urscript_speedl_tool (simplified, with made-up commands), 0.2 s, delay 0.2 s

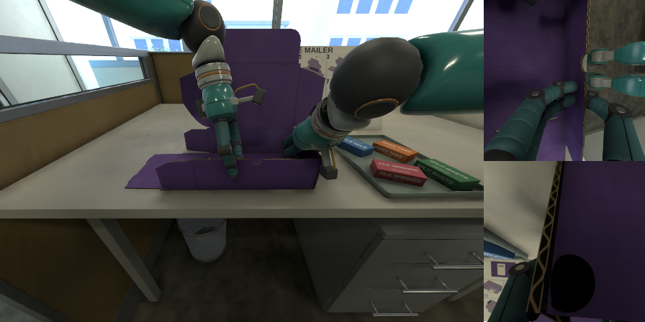R 143 191 343, 5 73 68, -100 10 -3, 4, tips 0 -9 143, 12 13 145, -12 11 145. L -15 178 265, 20 93 -31, -6 -31 -95, 0, tips 0 25 144, 12 11 140, -12 11 140. Base. Head 0 32. Camera 223, 0 53 85, 100 0 0

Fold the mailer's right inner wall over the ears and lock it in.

right: speedl(in_tool([0.000, 0.000, 0.000, 0.00, 0.00, 0.00]), a=5)
right: rq_move(255)
right: set_thumb([0.000, 0.000, 0.000])
right: set_index([0.000, 0.000, 0.000])
right: set_middle([0.000, 0.000, 0.000])
left: speedl(in_tool([0.000, 0.000, 0.000, 0.00, 0.00, 0.00]), a=5)
left: rq_move(255)
left: set_thumb([0.000, 0.000, 0.000])
left: set_index([0.000, 0.000, 0.000])
left: set_middle([0.000, 0.000, 0.000])
set_base([0.000, -0.083, -0.01])
set_head([0.00, 0.00])
